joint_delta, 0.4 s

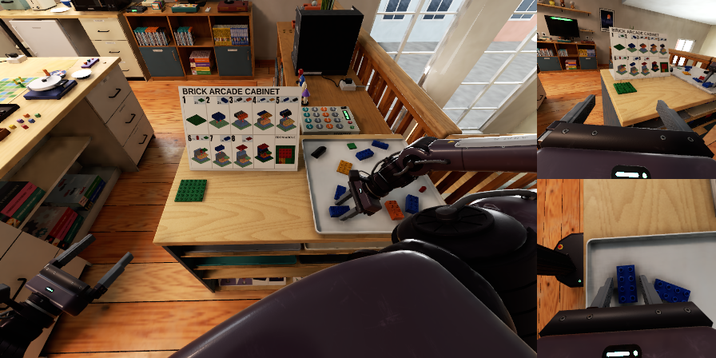R joints 44 111 -84 116 -33 20 -144, 292 -418 25, 22 40 -89, 88 -48 0, 46. L joints 76 86 -123 117 22 22 -118, 461 199 130, 60 -78 -19, -79 -61 0, 110. Torso joints 766. Base. Head -31 51. Camera 118 -39 611, 54 -32 -78, -51 -86 0

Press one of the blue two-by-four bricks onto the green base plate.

R500503499504504496500455 B500500500 E500500
